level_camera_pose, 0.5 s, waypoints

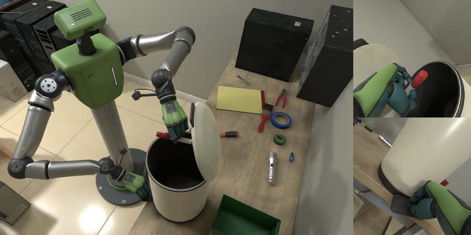R -147 1057 458, 35 92 -14, 86 -38 -34, 0, tips 13 47 122, 22 51 126, 4 51 125, -12 51 122, -28 53 110. L -7 687 478, 22 91 -37, -20 41 89, 6, tips 17 -31 106, 19 -59 108, 6 -45 66, -10 -42 59, -21 -41 53. Camera 1966, 0 76 65, 100 1 0
R463764364535592486586462466000t500500500i500500500m500500500r500500500l500500500 L498672370522591463480541589006t500500500i500500500m500500500r500500500l500500500

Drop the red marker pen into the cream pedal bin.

R463767364534593486586463466000t503505499i499493498m501496499 L499690361520590460480544588000t500496498i501506496m500500497r500499498l500499498
